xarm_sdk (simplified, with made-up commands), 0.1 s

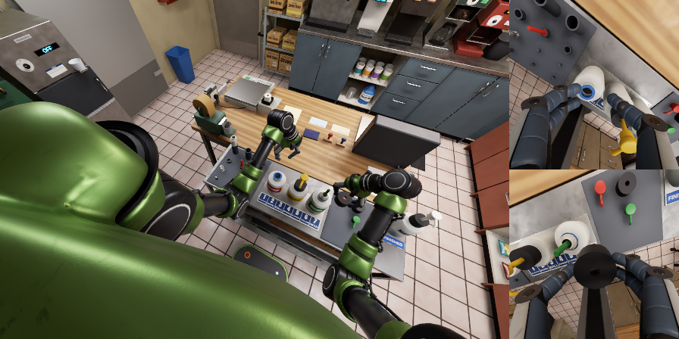R 495 -172 265, 0 -2 -100, -22 -98 2, 50, tips 0 -34 145, 12 33 146, -12 34 147. L 574 131 259, -6 7 -100, 52 -85 -9, 37, tips 0 28 145, 12 -27 147, -12 -27 147. Base. Camera 94 32 933, 44 24 -86, 48 -88 0
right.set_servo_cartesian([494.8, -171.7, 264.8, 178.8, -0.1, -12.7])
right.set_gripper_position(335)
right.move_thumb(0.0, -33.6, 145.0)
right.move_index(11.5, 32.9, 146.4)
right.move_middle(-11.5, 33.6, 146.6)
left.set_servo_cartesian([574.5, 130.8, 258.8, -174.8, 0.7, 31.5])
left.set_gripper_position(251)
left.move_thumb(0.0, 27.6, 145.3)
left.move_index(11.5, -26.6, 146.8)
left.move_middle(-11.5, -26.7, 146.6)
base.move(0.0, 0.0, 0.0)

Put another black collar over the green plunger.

right.set_servo_cartesian([500.3, -156.0, 274.4, 179.1, 0.1, -12.7])
right.set_gripper_position(235)
right.move_thumb(0.0, -16.9, 141.3)
right.move_index(11.5, 20.1, 143.6)
right.move_middle(-11.5, 19.8, 143.7)
left.set_servo_cartesian([586.6, 200.1, 250.9, -175.0, 0.6, 31.5])
left.set_gripper_position(253)
left.move_thumb(0.0, 27.7, 145.3)
left.move_index(11.5, -27.4, 146.7)
left.move_middle(-11.5, -27.0, 146.7)
